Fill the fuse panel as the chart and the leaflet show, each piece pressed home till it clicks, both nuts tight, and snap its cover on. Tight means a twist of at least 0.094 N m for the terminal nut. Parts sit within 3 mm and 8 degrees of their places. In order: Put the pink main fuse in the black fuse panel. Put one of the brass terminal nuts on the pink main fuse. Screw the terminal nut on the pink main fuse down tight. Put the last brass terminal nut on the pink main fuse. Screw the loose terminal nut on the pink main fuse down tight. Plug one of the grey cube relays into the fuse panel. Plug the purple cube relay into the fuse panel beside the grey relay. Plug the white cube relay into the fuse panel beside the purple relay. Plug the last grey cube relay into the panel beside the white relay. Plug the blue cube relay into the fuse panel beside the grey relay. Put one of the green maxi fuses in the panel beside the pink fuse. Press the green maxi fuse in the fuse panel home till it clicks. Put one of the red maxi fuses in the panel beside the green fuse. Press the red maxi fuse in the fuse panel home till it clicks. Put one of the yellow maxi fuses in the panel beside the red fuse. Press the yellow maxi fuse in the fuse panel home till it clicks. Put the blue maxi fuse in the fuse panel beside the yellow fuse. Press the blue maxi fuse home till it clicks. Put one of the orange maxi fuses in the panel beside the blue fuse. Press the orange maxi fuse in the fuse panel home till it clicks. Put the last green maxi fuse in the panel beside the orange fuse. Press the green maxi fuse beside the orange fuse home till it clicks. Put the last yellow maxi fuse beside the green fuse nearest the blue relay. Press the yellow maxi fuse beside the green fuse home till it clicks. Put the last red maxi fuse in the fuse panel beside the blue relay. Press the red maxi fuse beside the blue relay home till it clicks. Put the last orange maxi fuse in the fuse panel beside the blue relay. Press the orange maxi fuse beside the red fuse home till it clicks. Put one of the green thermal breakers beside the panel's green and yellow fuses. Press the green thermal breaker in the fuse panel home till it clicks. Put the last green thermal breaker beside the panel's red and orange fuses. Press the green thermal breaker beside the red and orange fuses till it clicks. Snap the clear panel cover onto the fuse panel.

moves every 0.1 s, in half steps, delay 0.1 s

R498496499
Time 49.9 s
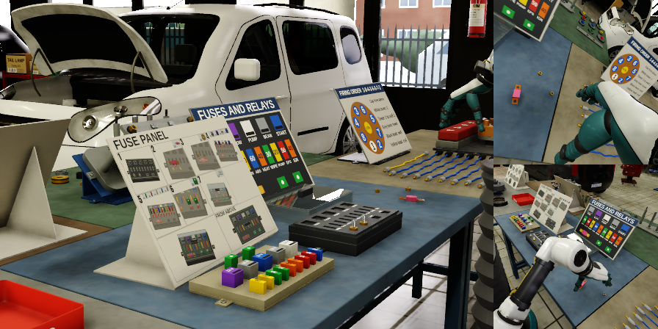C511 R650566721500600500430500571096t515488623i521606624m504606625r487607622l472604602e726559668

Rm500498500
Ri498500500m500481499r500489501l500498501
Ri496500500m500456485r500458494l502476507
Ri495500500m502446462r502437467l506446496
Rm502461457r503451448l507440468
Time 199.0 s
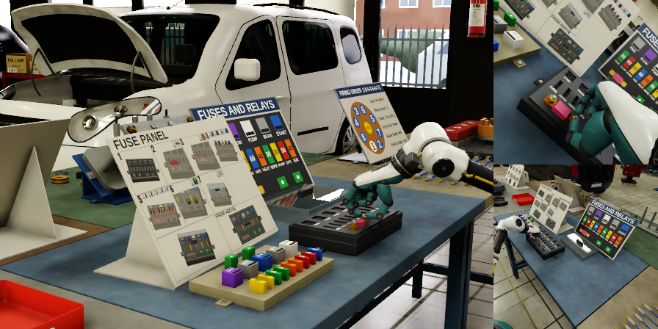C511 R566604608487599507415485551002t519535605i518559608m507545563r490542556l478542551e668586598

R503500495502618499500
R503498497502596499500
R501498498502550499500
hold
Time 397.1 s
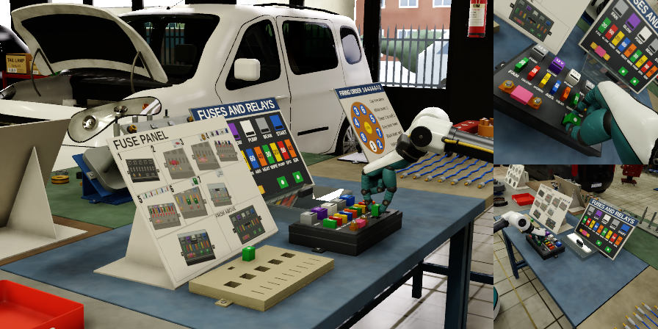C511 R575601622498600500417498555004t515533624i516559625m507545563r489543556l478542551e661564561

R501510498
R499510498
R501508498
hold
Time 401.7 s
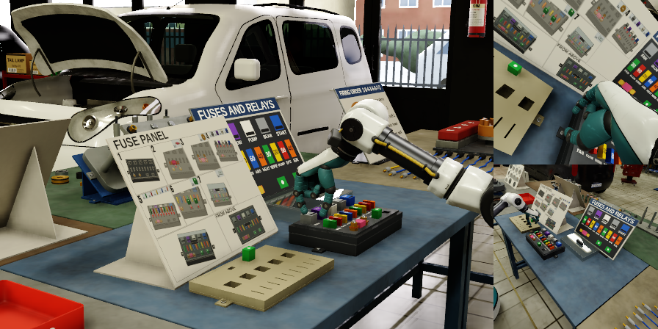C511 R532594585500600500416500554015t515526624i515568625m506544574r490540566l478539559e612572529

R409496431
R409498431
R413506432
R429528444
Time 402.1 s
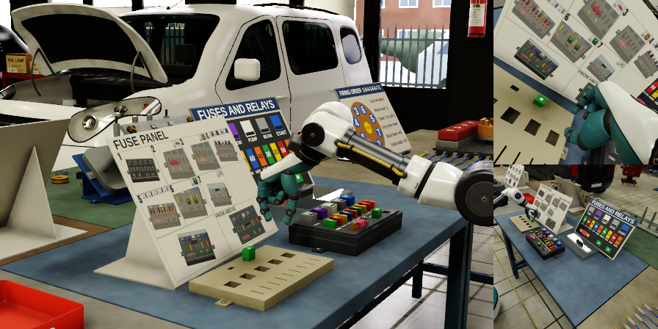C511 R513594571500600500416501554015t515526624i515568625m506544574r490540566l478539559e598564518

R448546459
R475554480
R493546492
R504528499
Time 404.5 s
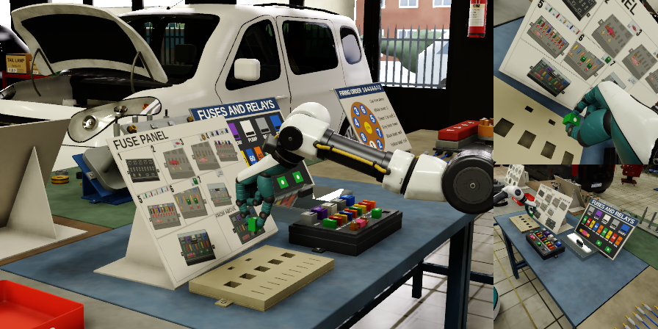C511 R510592570500600500416500554003t515533624i516559625m506544568r490540559l479539554e599564520

R586490573
R588496572m500500497l500501498
R588496572
R585496571t502512496m500501498r500501499l500501499
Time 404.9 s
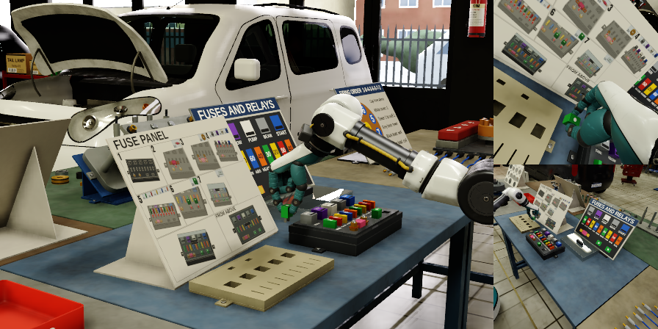C511 R527590585500600500416500554003t515533624i516559625m506544565r490540557l479540552e611570532

R585496571
R585496571
R588496572m500500499r499502499
R586496573
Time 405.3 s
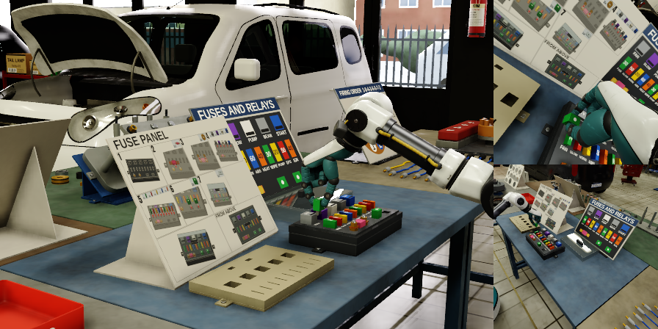C511 R544590600500600500416500554004t516533624i516559625m506545563r490541556l478541551e627571546

R586496573
R585496571
R585496571
R586496573
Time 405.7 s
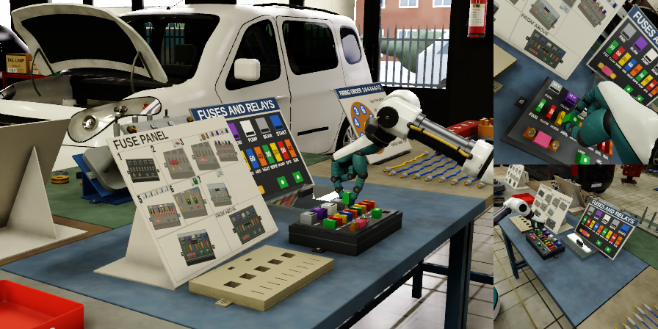C511 R562591615500600500416500554003t516533624i516559625m506545563r490543556l478541551e646565558

R585496571
R582504566
R571514558
R547530538
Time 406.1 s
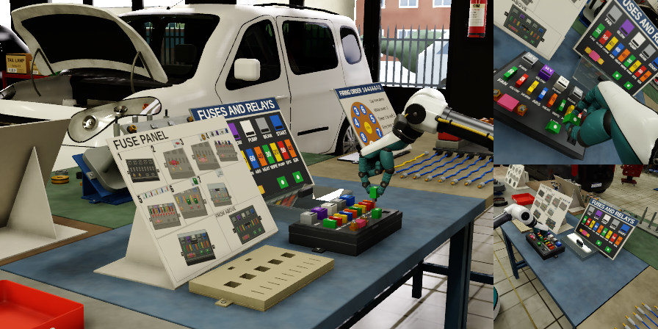C511 R578592630500600500416500554003t516533624i516559625m506545563r490543556l478541551e660556567

R524538518
R507528502
R502508499
hold
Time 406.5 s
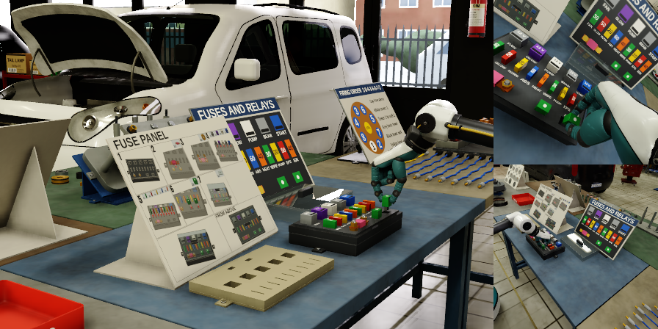C511 R583598634500600500416500554003t516533624i516559625m506545563r490543556l478541551e662557566

hold
R499498496502500501500
R499502496504502501500
R499506496
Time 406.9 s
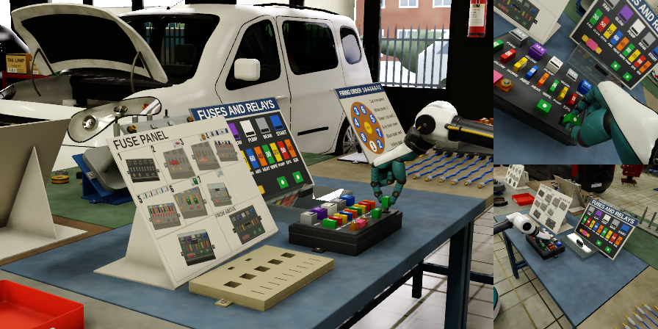C511 R583599634499600501416499554003t516533624i516559625m506545563r490543556l478541551e662557566

R499506496
R499508498
R501508498
R501510498
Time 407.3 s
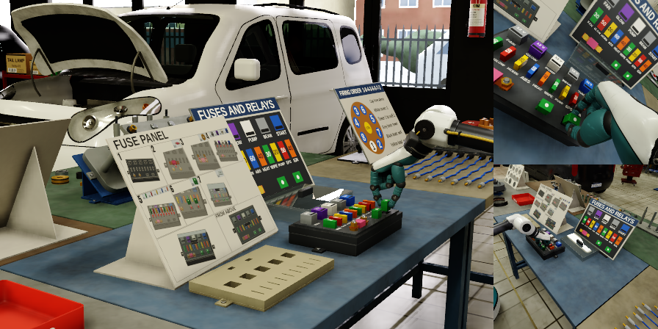C511 R583601634500600502416499554003t516533624i516559625m506545563r490543556l478541551e662558565

R501510498
R501510498
R501506498
R501506496
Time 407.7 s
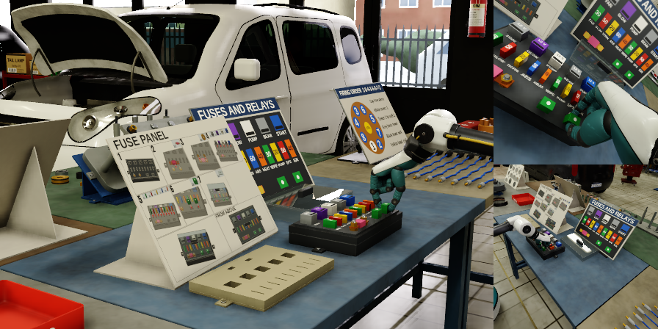C511 R583603634499600502416498554003t516534624i516559625m506545563r490543556l478541551e661559565

hold
hold
R501500498t501509498i501491498
R501498498500500500500t500503499i500497499
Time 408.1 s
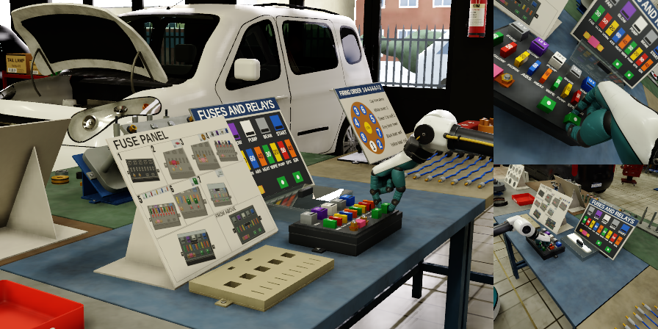C511 R583603634499600502416498554003t516534624i516560625m506545563r490543556l478541551e661559565

R501496498t500499500i500501500
R501494496t500497500i500503500
R501480496t500495500i500505500
R501468498t500496500
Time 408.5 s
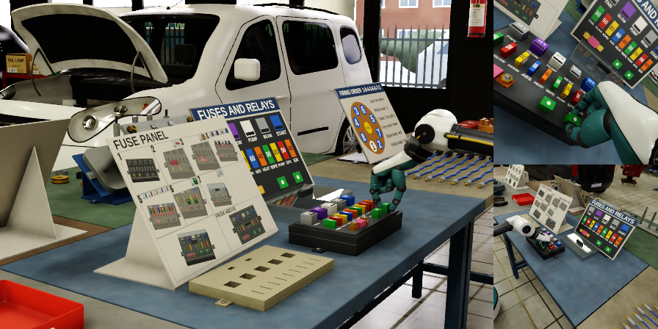C511 R583602634499600502416498555008t515530624i516563625m506545563r490543556l478541551e662559565

R501462498t500497500i500503500m500500502r500499502l500499502
R503466495t500498500i500502500m500500506r500498506l500498505
R510478491i500502500r500500505l500499504
R516488489498498499500t500498501m500499504r500500502
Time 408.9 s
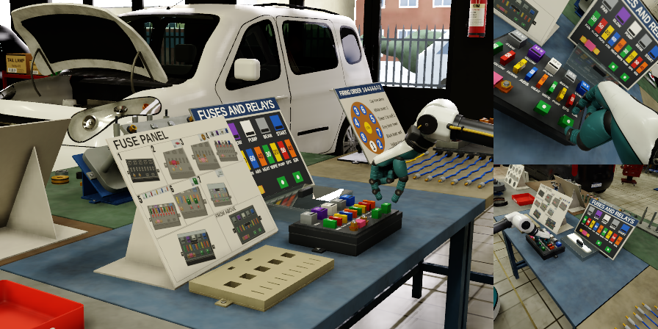C511 R584596634499600502416498555013t515527624i516567625m507545568r490541561l478540555e665556567

R521496487m500500502r500500502l501500502
R519498486i499500500m500500502
R514508490498500501500m500500502r500500502
R505514494m500500502r500500502l500500502
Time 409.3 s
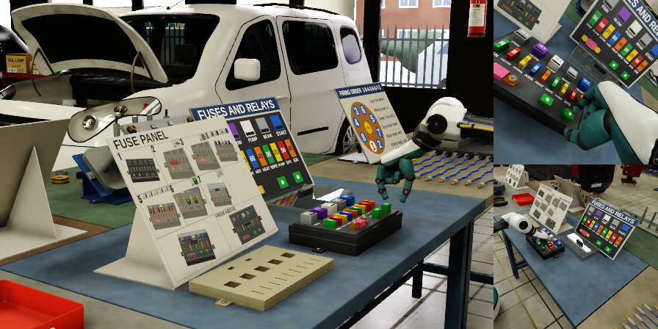C511 R587596632500600501416499554015t515526625i515568625m507544570r490541563l479540557e670553568

R501522498m500500502r500500502
R499524496m500500502
R501526496m500500502r500499501l501500501
R503532497i500502501r500499501
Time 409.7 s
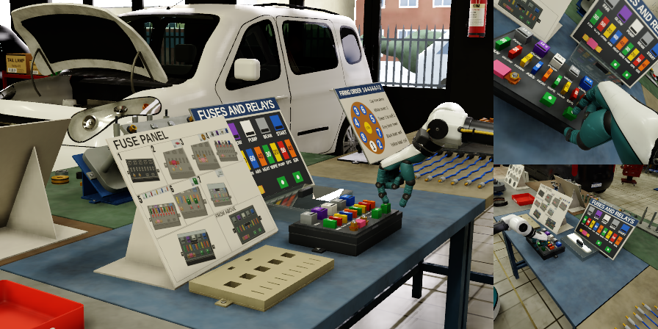C511 R587599632498600502416498554014t515526625i515566624m507544572r490541565l478539559e670554567

R503534497m499500502
R505530494r500500501
R505506494i500504502m500500501
R505484494494500493500i500505502
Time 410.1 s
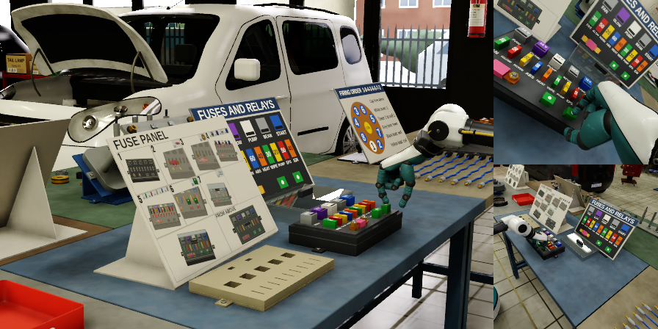C511 R587599632498600502416497554015t515526625i515567625m506544574r490541566l479539559e670554567

R501480496
hold
Ri500499500
Ri500498499
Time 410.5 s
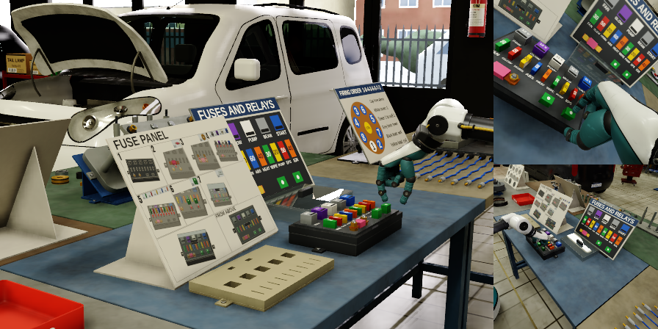C511 R587597632500600500416500554016t515526625i515570626m506544574r490541566l479539559e670553568

hold
R502488499
R502474499
R501468498
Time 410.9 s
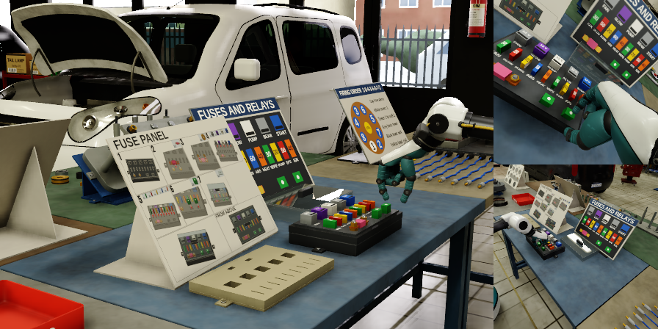C511 R587595631500600500416500554015t515526625i515568625m506544574r490541566l479539559e670552568

hold
hold
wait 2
R499496498t500499500i500502501m500500501
Rt500491501i500511502m499501509
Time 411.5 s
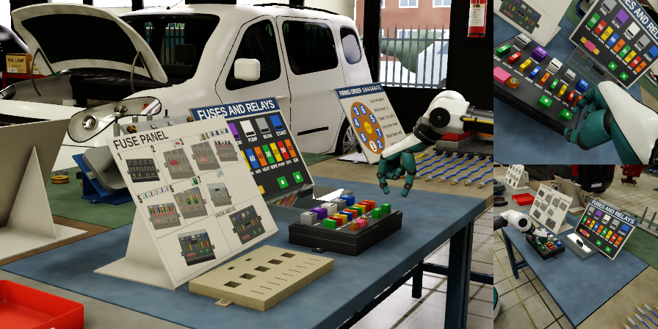C511 R587592631500600500416500554015t515526625i515568625m506544574r490541566l479539559e671550569

Rt500478502i502520502m498512533
Rt500470499i505528499m497540546
Rt500472497i507525497m500559537
Ri506516497m502543516
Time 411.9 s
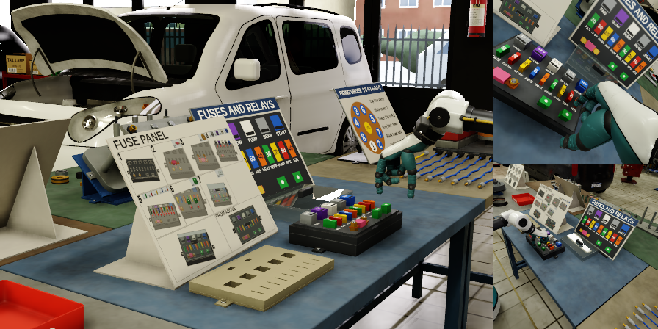C511 R587592631500600500416500554067t515500626i519595627m504569618r490541566l479539559e671550569

Rm502524501
Rm501509499
hold
hold
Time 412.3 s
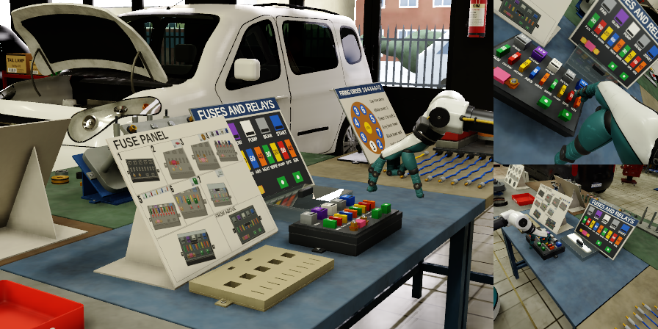C511 R587592631500600500416500554096t515488623i523606624m506605625r490541566l479539559e671550569

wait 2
B501498500
B506491500
B513480501
B521468501
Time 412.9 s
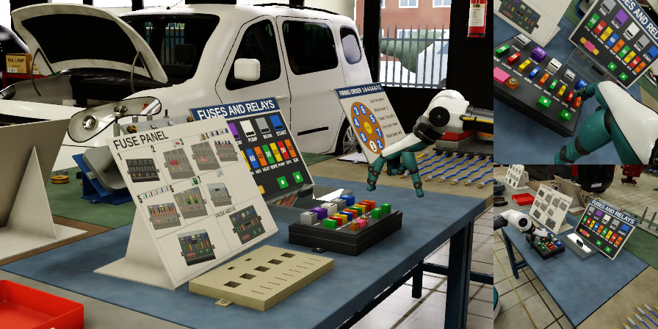C511 R587591633500600500416500554096t515488623i523606624m506606625r490541566l479539559e670550574

B527458501
B531451501
B533448502
B534448502
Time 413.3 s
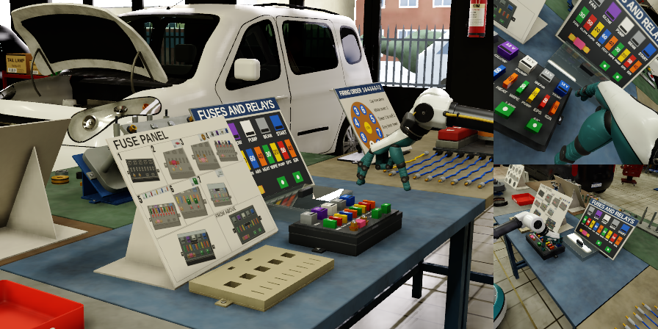C511 R583593652500600500415500553096t515488623i523606624m506606625r490541566l479539559e666551590

B532451501
B528457501
B522465501
B515476501
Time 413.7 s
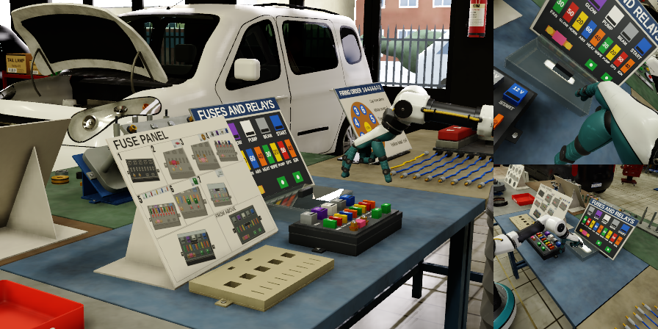C511 R576593678500600500415500553096t515488623i523606624m506606625r490541566l479539559e661550618

B507489500
hold
hold
hold
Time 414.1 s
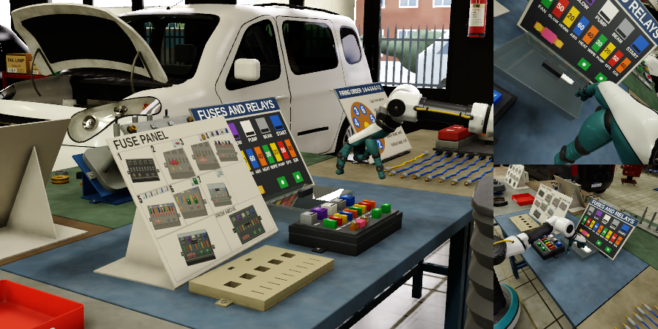C511 R575592683500600500415500553096t515488623i523606624m506606625r490541566l479539559e660550622

hold
hold
hold
hold
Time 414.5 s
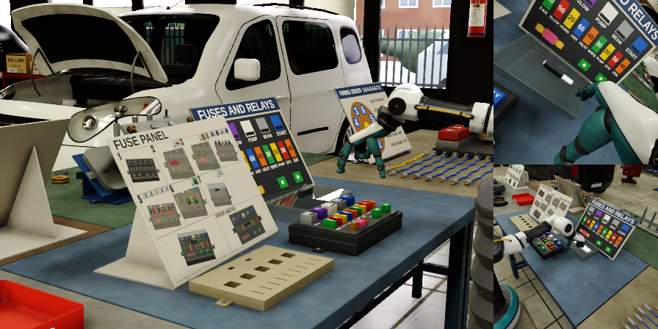C511 R575593683500600500415500553096t515488623i523606624m506606625r490541566l479539559e659550621

hold
hold
hold
hold
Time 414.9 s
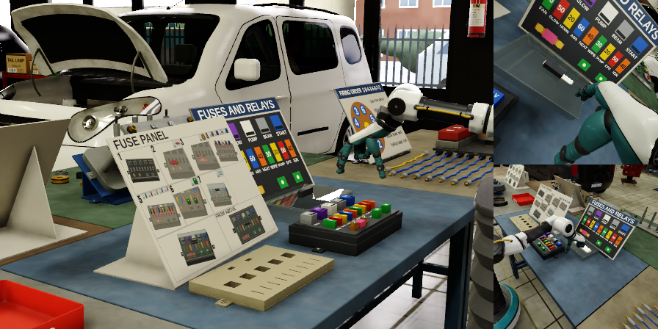C511 R575592683500600500415500553096t515488623i523606624m506606625r490541566l479539559e660550621

hold
R495496497t500503501i500498501m500498500
R474498497t500517501i500486501m500487500
R446498495t500516501i500489501
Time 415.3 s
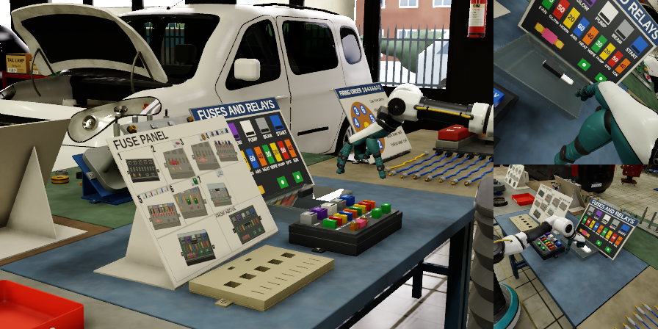C511 R575592683500600500415500553096t515490624i523604625m506604625r490541566l479539559e657552621

R421500494t500512500i500490499m500488500
R407500494502502499500t500511499i500490499m500488500
R398502492t500514500i500489500m500488500
R400500492t500514500i500487500m500488500
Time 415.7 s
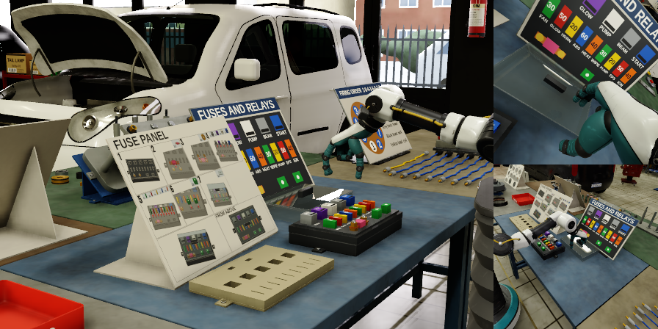C511 R558593682500600500416500554062t515509624i523586625m506586625r490541566l479539559e632560614

R410502493t500511500i500488500m500488500
R426506495t500499500i501500500m500499500
R451516496t500503500i500499500m500498500r500500499l500500499
R474524497t500502500i500495500m500495500r500499500l500499500
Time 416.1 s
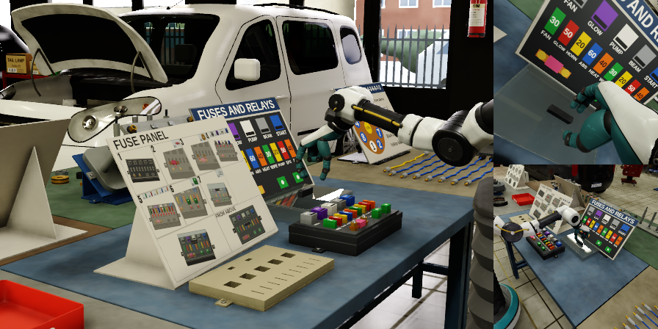C511 R541595681500600500416500554043t515519624i524577625m506577625r490541566l479539559e612556609

R495518497i500495500m500495500
R501504498t500502500i500495500m500496500r500500501l500500501
Rt500505500i500499500r500501500l500501500
Rt500499500m501500500
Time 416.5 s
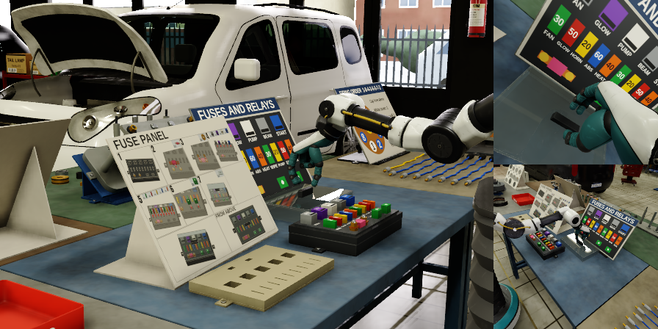C511 R539598682500600500416500554034t515522624i524571625m506571625r490540566l479539560e611556608

Rt500499500i500499500m501500500
R501504496t500504500i500495500m500495500
R501518496t500505500l500499500
R502528493t500505500i500495500m500495500
